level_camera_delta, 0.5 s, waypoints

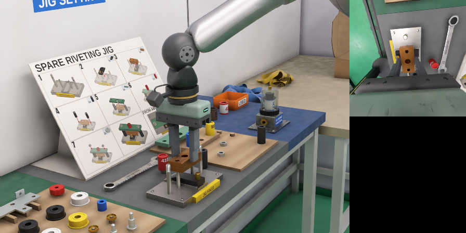R 4 413 1029, 0 100 -1, -83 1 56, 36. Camera 495, -1 30 95, 100 4 0

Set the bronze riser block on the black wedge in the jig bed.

R500520500500500500464
